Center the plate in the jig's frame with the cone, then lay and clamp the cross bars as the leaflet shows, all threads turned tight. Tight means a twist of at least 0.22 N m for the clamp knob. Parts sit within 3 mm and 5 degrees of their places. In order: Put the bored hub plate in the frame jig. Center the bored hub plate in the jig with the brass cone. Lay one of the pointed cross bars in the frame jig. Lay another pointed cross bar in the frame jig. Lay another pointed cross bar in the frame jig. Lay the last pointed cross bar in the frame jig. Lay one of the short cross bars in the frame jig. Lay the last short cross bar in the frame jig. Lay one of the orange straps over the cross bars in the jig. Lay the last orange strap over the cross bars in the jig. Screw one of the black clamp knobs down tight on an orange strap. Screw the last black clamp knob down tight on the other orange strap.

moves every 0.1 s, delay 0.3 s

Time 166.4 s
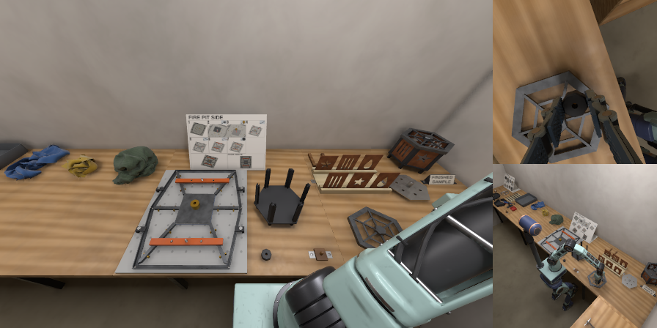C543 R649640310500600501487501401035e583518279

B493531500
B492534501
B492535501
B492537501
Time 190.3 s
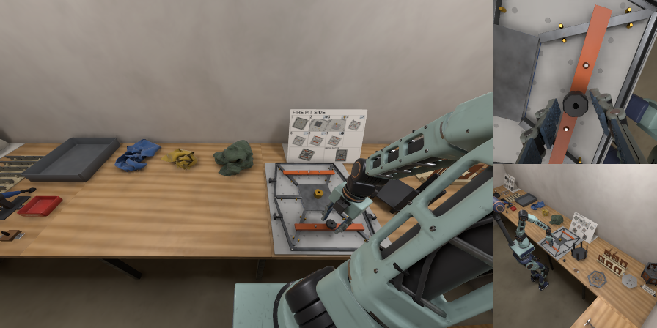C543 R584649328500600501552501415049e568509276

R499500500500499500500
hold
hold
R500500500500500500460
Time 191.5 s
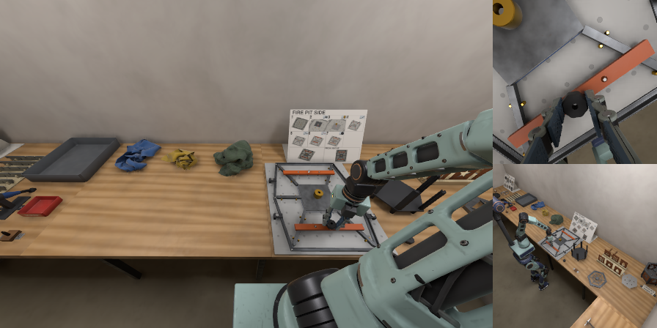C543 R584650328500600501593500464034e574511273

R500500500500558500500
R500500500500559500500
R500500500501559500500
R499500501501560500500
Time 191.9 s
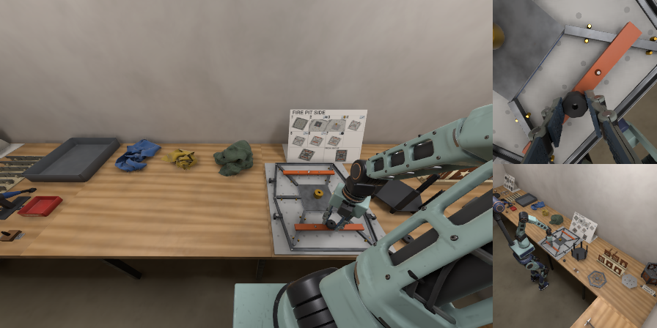C543 R584650328500600500574500432034e571510275

R499500501501560500500
R499500501501560500500
R499500501501559500500
R499500501501561500500
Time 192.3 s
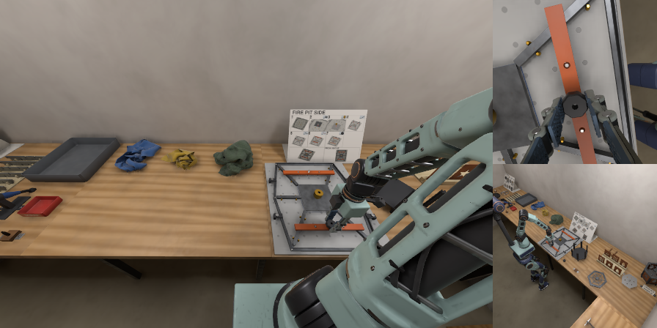C543 R584650327500600500494500400034e565509279

R499500502501561500500
R499500502501561500500
R499500502501560500500
R499500502501559500500
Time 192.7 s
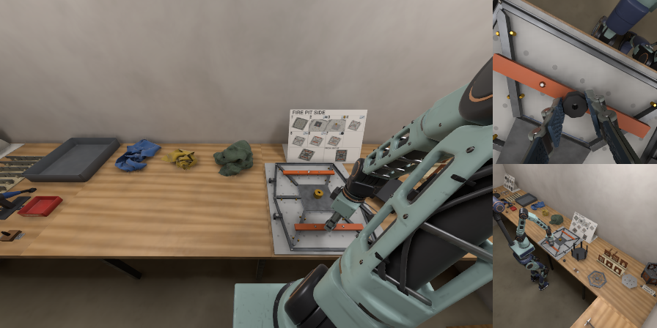C543 R584650327500600500418500442034e561508282

R499500502501559500500
R500500502501560500500
R500500502500561500500
R500500502500561500500
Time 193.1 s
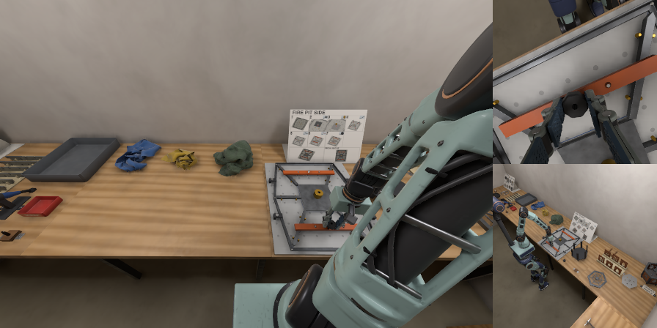C543 R584650327499600500404500528034e557508285

R500500502500561500500
R500500502500561500500
R500500502500561500500
R500500502500560500500
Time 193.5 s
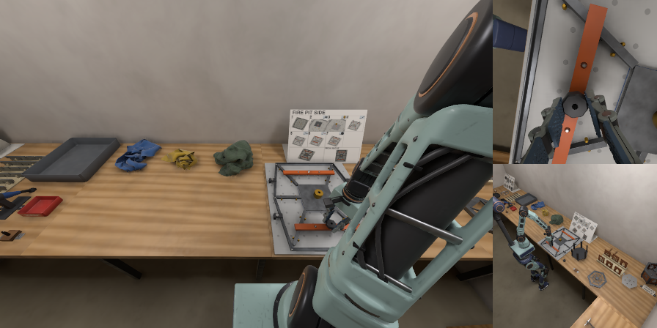C543 R584650327500600500462500592034e553508287

R499500501500560500500
R499500501500561500500e493501504
R499500501500560501500
R499500501500560501500
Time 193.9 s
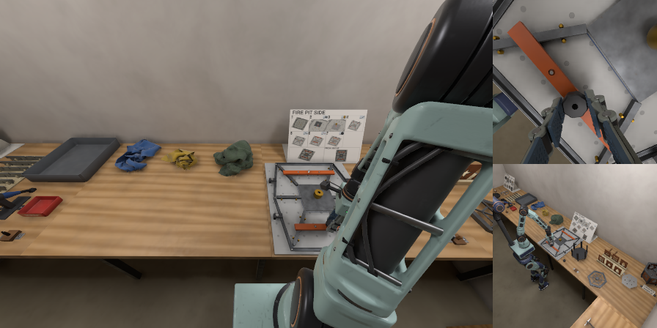C543 R584650327500600500549500587034e549508290

R499500501500560501500
R498500501500561501500
R498500501500560501500
R498500501500556501500e484505512
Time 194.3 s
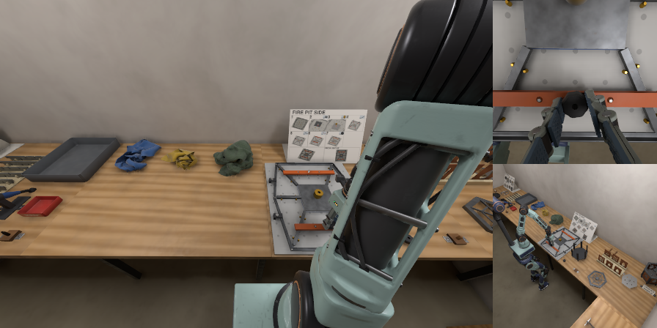C543 R584650328500600500599500516034e545508292

R498500501500535501500
R498500501501513501500
hold
hold
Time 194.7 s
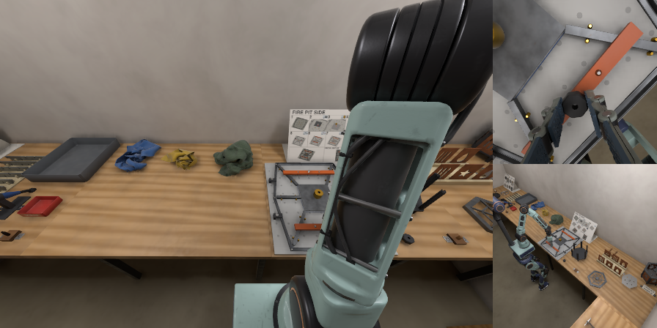C543 R584650327501600500575499434034e539510297

R498500501501499501515
hold
R498500501
hold
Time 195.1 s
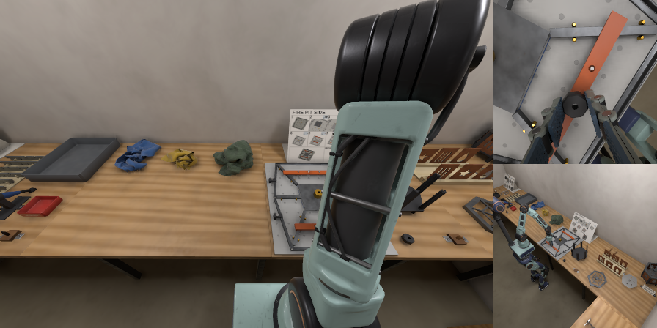C543 R584650327501600500567499426034e538510298

R500500500500496500500e498501503
R500500500500476500500e499500502
R500500500500454500500
R500500499500442500500
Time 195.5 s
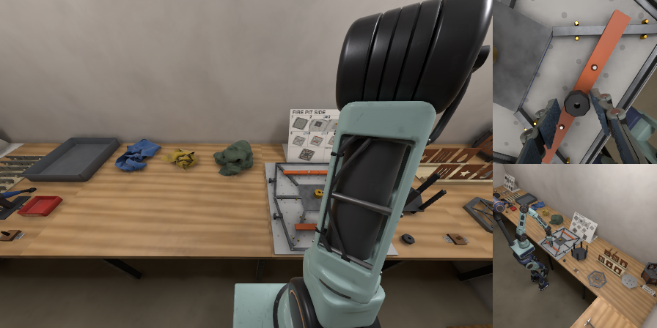C543 R584650328500600501567500426049e539510297

R501500500500440500500
R500500500500441500500
R500500500501441500500
R500499499501440500500
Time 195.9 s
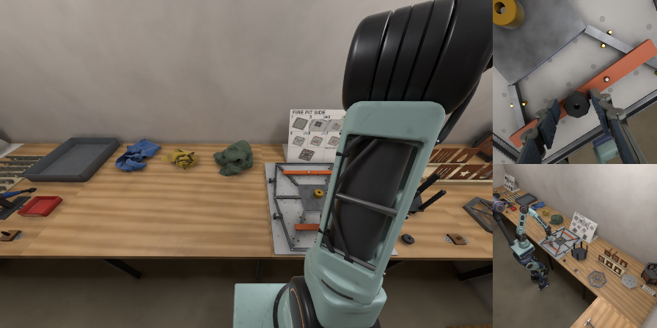C543 R584650328500600500593500464049e541510296

R500500499500441499500
R500500500500441499500
R500500500500440500500
R501500500500440500500
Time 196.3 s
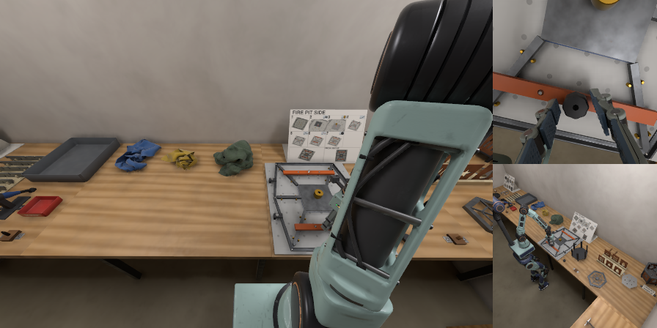C543 R584650328500600501581500558049e546508292

R500500500500440500500
R500500500500440500500e512499491
R500500500500441500500
R501500500500441500500
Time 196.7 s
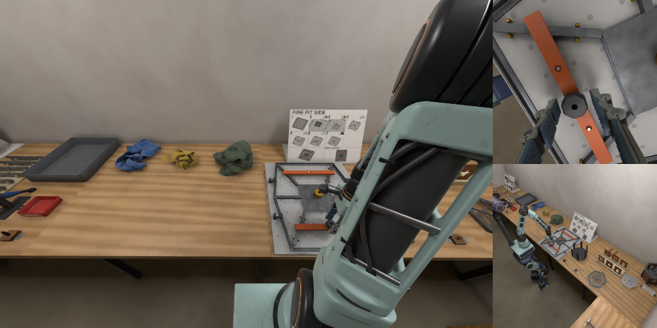C543 R584650328500600500507500600049e549508290

R500500501500441500500
R500500500500441500500
R500500499500441500500
R500500499500440500500
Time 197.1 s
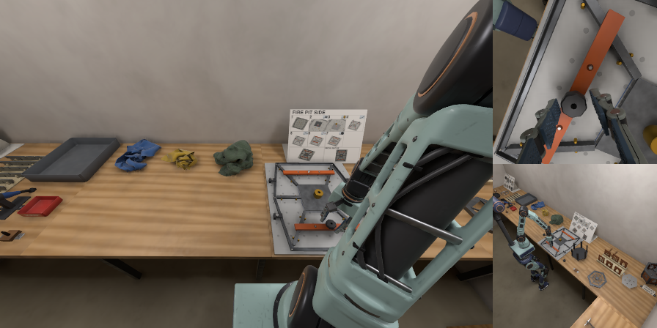C543 R584650328500600500427500568049e554508286

R500500500500441500500
R500500500500441500500
R500500500500440500500
R500500500500441500500
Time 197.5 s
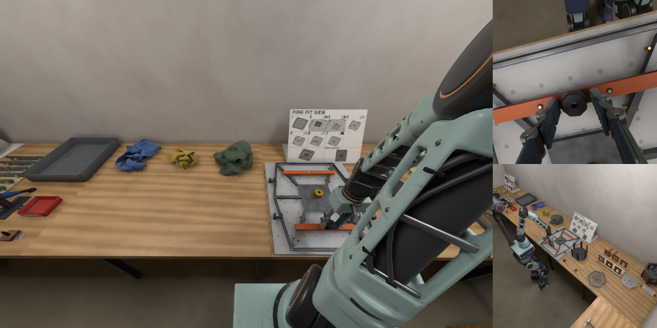C543 R584650328500600500401500486049e557508284

R500500500500441500500
R501500500500441500500
R501500500500441500500
R500500500500441500500e513502491
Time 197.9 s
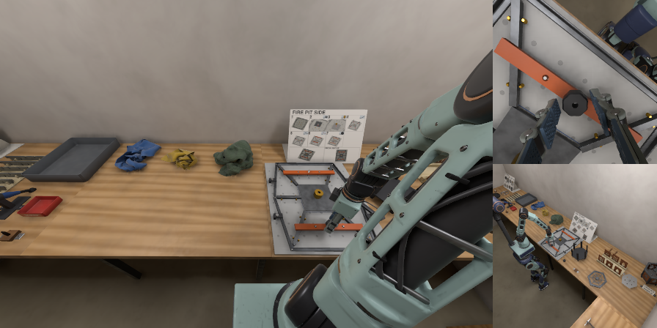C543 R584650328500600500448500415049e561508282

R500500500500444500500
R500500499501466500500
R500500500501488500500
hold
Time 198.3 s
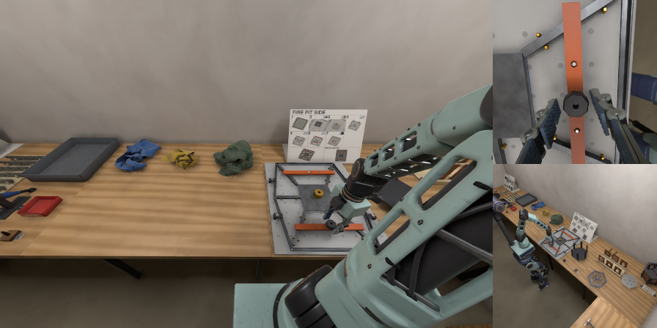C543 R584650328500600500533500406049e566509279

hold
R500500500500501500460
R500500500500500500460
R500500500500500500460
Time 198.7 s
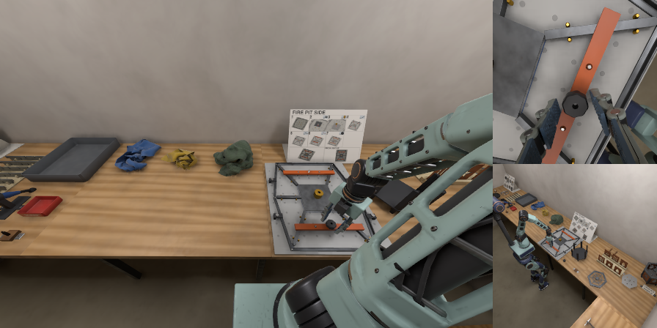C543 R584650328500600501560501420049e568509277

R500500500500500500460
hold
hold
R500500500500513500500
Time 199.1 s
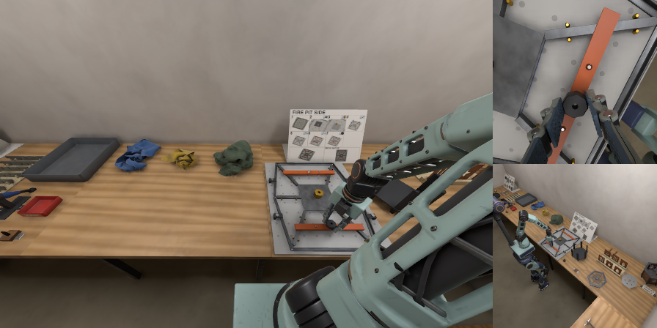C543 R584650328500600501560501420035e568509277

R500500500500536500500
R499500501500552500500
R499500501500556500500
R499500501500557500500
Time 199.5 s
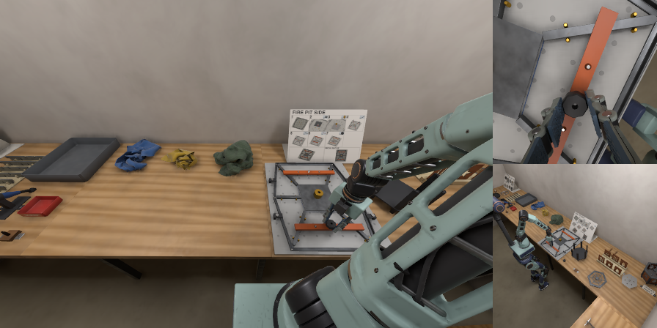C543 R584650328500600501554501416034e567509277

R499500501500557500500
R499500501500558500500
R499500501500557501500
R499500502501557501500
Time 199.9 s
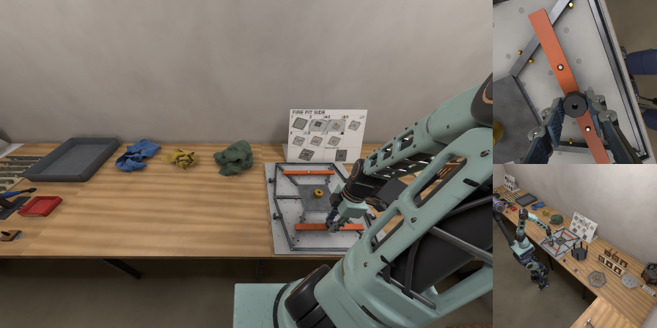C543 R584650328500600500487500401034e563508280

R499500502501557500500
R499500502500557500500
R499500502500558500500
R499500502501557500500
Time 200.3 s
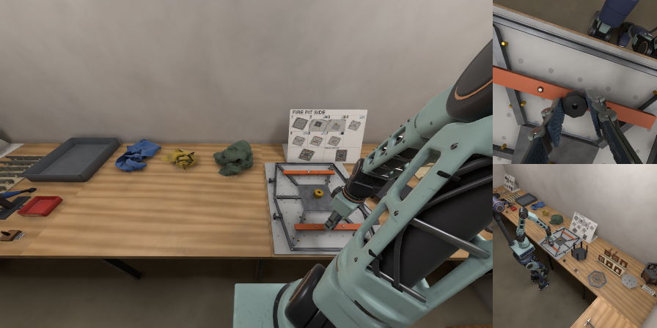C543 R584650327500600500411500454034e559508283

R499500502501557500500
R499500502501557501500
R500500502500558501500
R500500502500557501500
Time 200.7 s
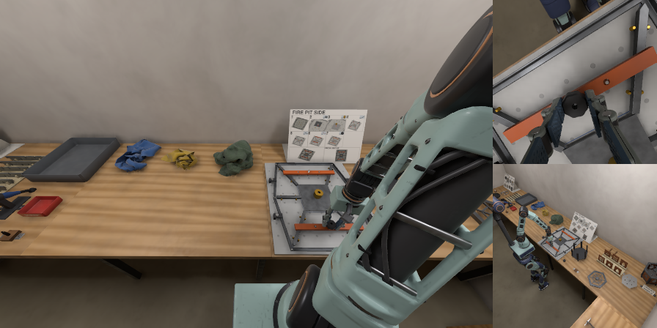C543 R584650327500600500404500527034e555508286

R499500502501557500500
R499500502500558500500
R499500502500557500500
R499500502500558500500
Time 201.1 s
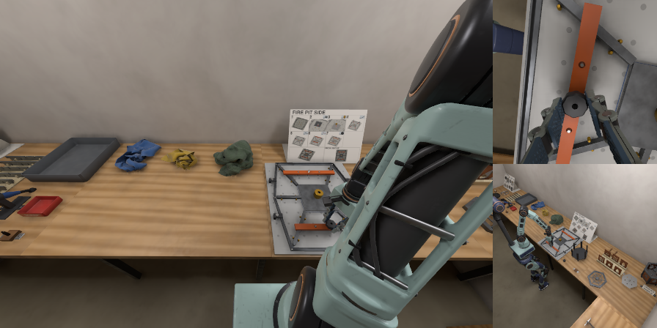C543 R584650327500600500467500594034e552508288

R499500501500558500500
R499500501500558500500
R499500501500558501500
R499500501500559501500
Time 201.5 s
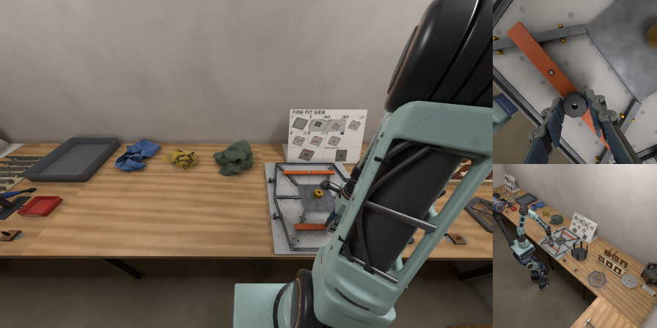C543 R584650327500600500550500587034e548508291

R499500500500559500500
R499500499500547500500
R498500498500523501500
hold
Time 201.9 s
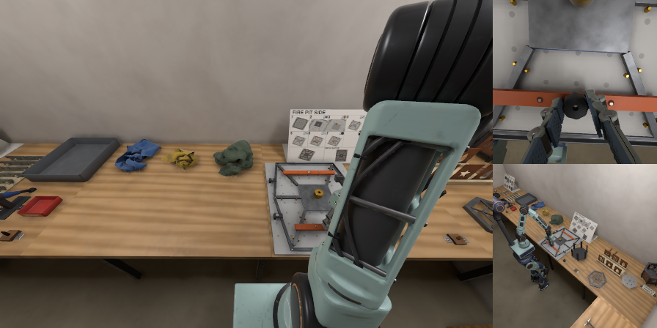C543 R584650328500600500598500521035e543509294

hold
R497500498499517501500
R497501498499534501500e494502505
R497500499499541501500
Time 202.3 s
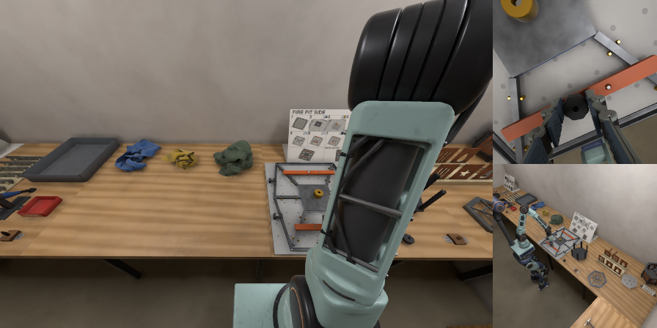C543 R584650328500600502598500479035e541510296

R497500499499539501500
R496500499500526501500
hold
hold
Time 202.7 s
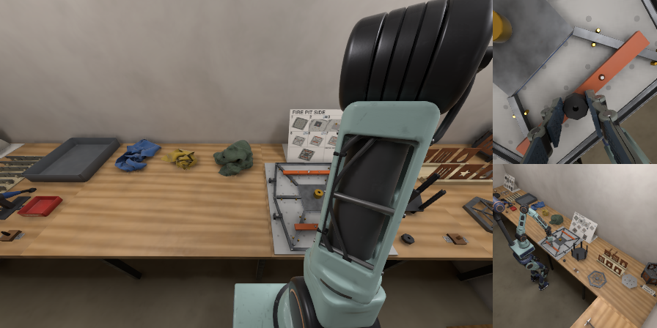C543 R584650328500600501583500444036e539510298

hold
R496500500499500501516
hold
hold
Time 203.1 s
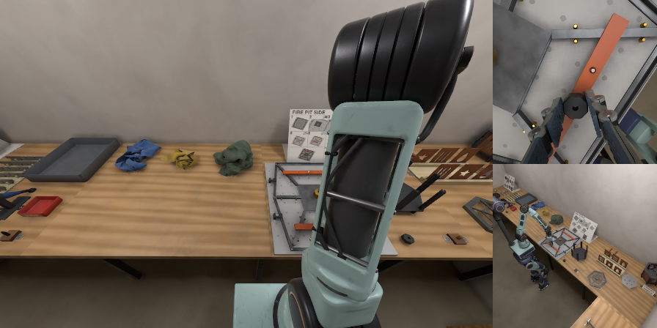C543 R585650328501600501568500426034e537511299

hold
hold
hold
R500488500500491500500
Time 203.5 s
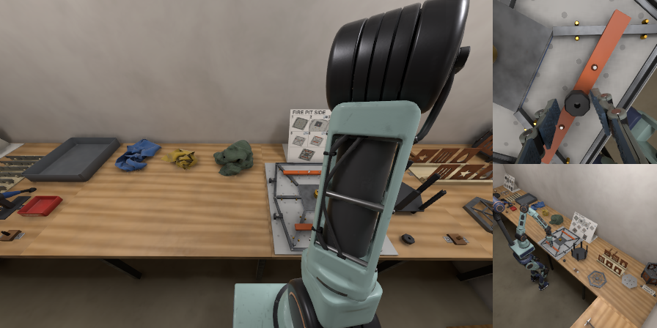C543 R584650328500600501567500426050e537511299

R500474499500481500500
R503462498500470500500
R508457498500461500500
R518464498500456500500
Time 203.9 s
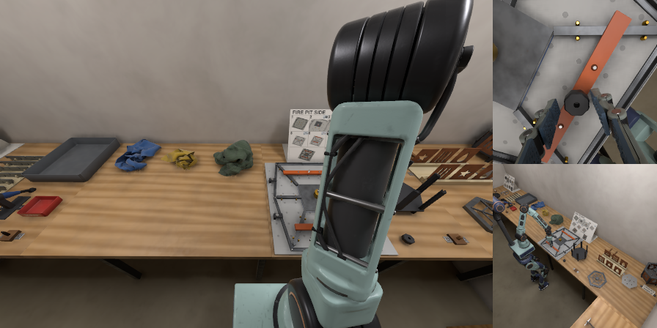C543 R584648328500600500571500430051e537510297

R528477496499455500500
R541492495499454500500
R550504494500455499500
R556511493500455499500
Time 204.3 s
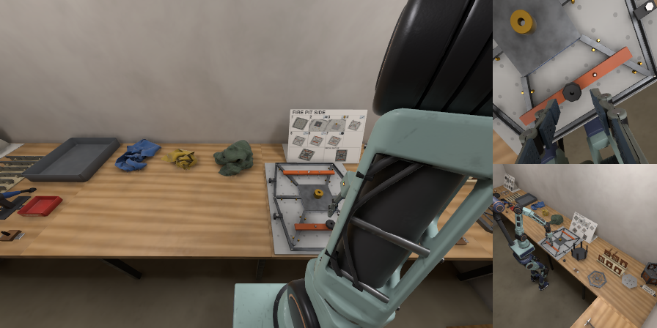C543 R587632327500600501597500475051e539504281

R556513492500455499500
R557514492500455499500
R558514492500454499500
R557513493500455499500
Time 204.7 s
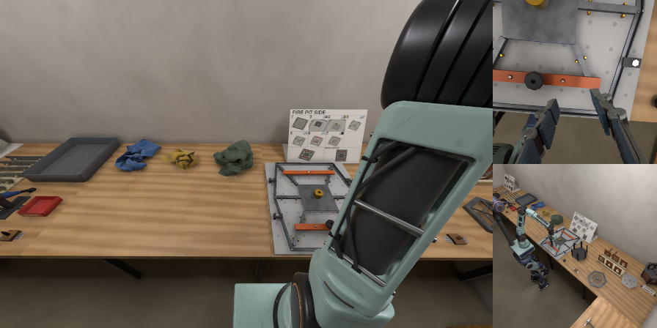C543 R608632325500600500591500542050e547508290

R557513493501454499500
R557514492501454499500
R555515492500455499500
R544516494500461499500
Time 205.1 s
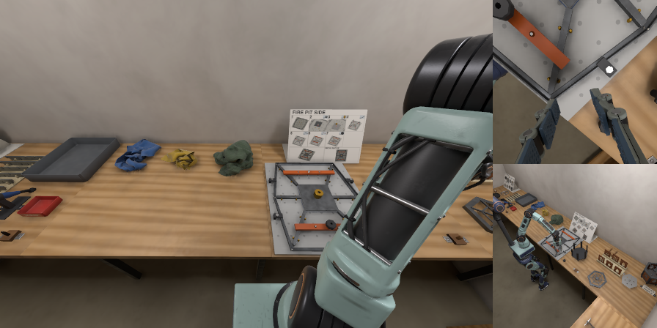C543 R632638321500600500545501589050e565516298

R530516497501468499500
R515510499501482499500
R505503500500494499500
hold
